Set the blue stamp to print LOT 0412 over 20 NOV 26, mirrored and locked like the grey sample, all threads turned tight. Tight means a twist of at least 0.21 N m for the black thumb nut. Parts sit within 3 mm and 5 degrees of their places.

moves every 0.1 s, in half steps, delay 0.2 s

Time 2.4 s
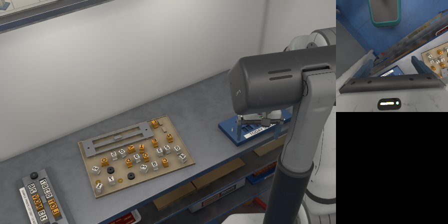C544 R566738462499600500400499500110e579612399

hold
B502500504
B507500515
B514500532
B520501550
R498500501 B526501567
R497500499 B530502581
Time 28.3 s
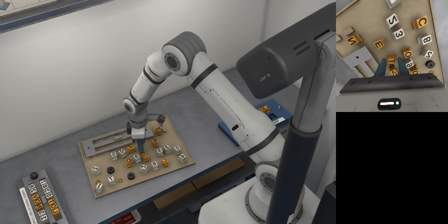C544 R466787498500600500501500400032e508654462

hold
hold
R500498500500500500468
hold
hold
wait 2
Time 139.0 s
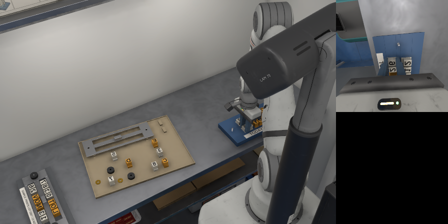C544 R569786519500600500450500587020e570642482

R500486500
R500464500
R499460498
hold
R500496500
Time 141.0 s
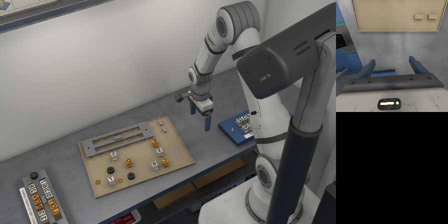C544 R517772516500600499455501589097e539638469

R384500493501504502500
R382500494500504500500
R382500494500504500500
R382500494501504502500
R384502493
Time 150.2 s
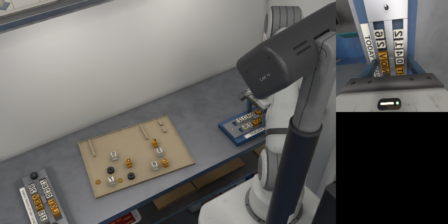C544 R582786533499600501451499587086e579648486

R500498500
hold
hold
R500500500500498500510
hold
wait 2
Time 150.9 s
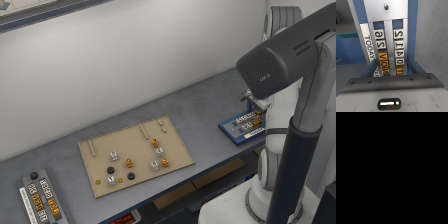C544 R582787533499600500451499587086e579648486

hold
hold
R500488500
R500466500
R501460497
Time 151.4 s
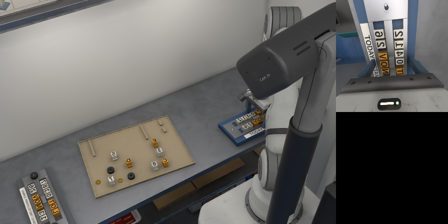C544 R582786533499600500450499587096e579648486

R501478497
hold
hold
hold
R494484496500500500460
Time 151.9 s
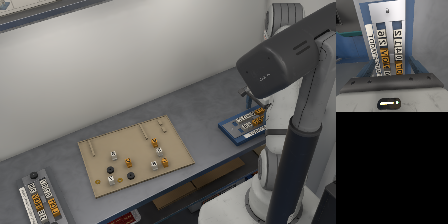C544 R582781533499600500450499587096e579644483

R483470493500500500460
R459464480500500500460
R432468464500500500460
R411476454500500500460
R400484448500500500460
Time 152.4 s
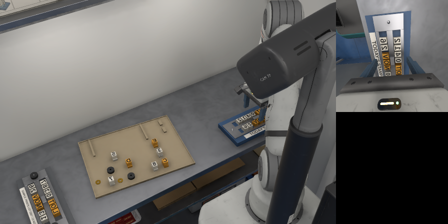C544 R574774529499600500450499587074e573638478

R396492445500500500465
R396496445
R396498445
R396500445
R396500443
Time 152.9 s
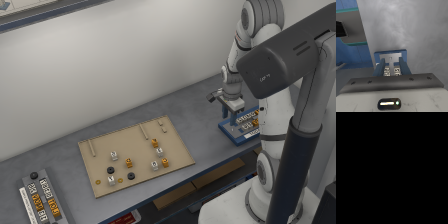C544 R546772514500600501450499587030e557632470

R396500443
R396498445
R396500445
R396500445
R396500445
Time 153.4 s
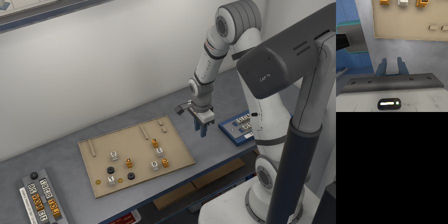C544 R517772499500600501451499587030e540631462

R395500446
R395500446
R396500445
R396500445
R396500445
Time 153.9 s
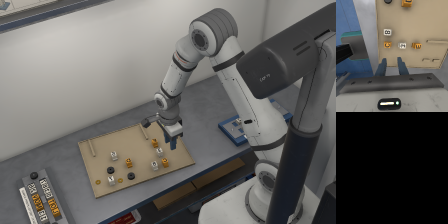C544 R489772484500600500451499587030e524633452

R395502446
R396508445
R399512446
R407522449
R419532456
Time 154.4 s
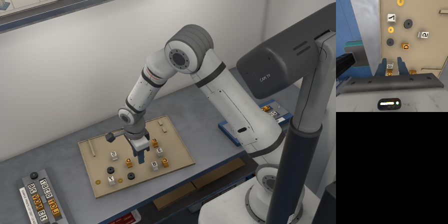C544 R461773469500600500450500587030e508639443

R445538473
R472538487
R491528495
R499516498
hold
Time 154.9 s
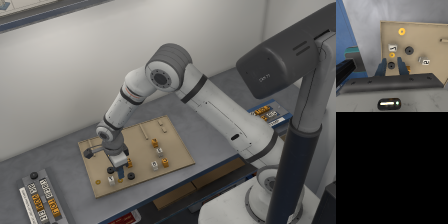C544 R448782462499600500450500587030e498649440

hold
R501500502
hold
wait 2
R500510500
R500522500
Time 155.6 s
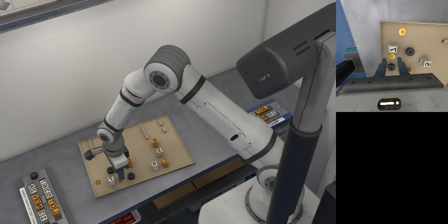C544 R448783462499600500450500587030e498649441

R500530500
R500532500
R500526500
R500518500
hold
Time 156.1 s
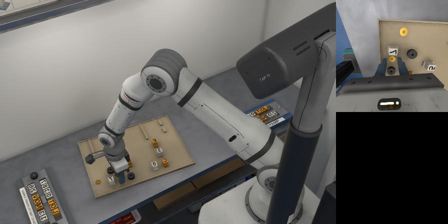C544 R448789462499600500450500587030e495653442

hold
R502502499500500500470
hold
hold
hold
hold
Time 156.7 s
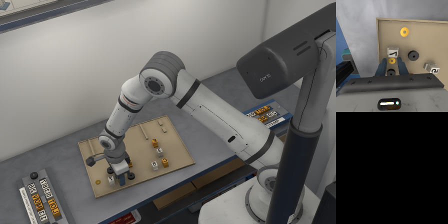C544 R448791462499600500451500587021e494655442

hold
R500500500
R500484500
R501462502
R512436507
R529422515
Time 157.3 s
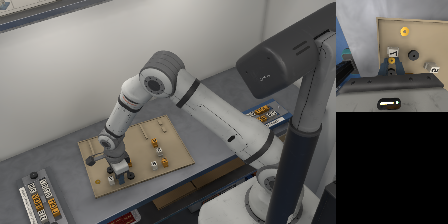C544 R448789462499600500450500587019e496652441

R561432531
R586452546499502498500
R601472554
R605486554
R606494556
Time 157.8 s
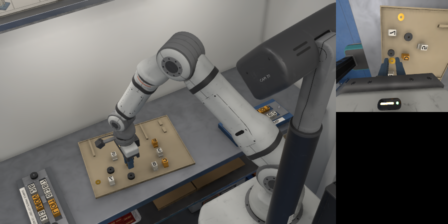C544 R463773470499600500451500587019e511638444

R606498556
R608498555
R608500555
R606500556500502500500
R606500556
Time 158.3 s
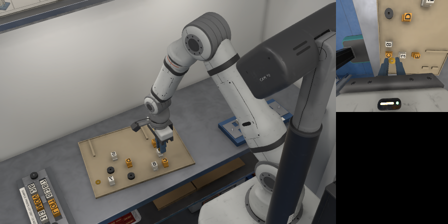C544 R489772483499600500451500587019e524633452

R606500556
R605500554
R605500554
R606500556501502497500
R607504558
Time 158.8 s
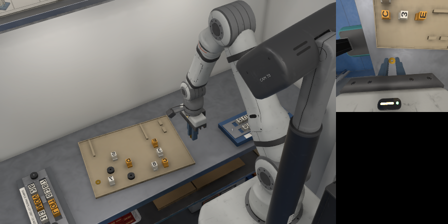C544 R521772500499600499452500588019e544631464

R606508556
R600516552
R589524546
R562532533
R534534519
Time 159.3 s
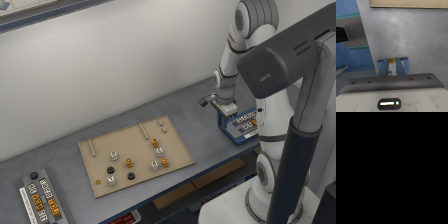C544 R549774514499600500453500588019e560634473

R512526507
R504516503
R499508503
hold
hold
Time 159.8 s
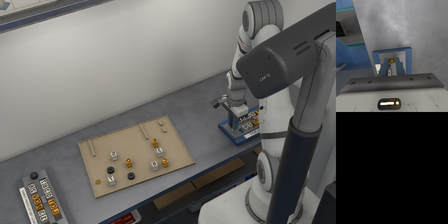C544 R556781518500600500453500588019e562639478

hold
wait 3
R501502497
R501506497
R500508500
R500508500
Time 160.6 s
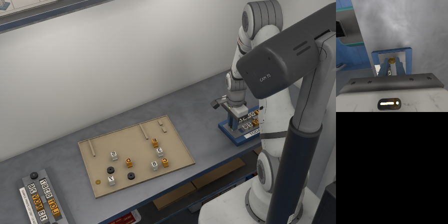C544 R556782517500600500453500588019e562639479

R500506500
R500504500
R500502500
hold
hold
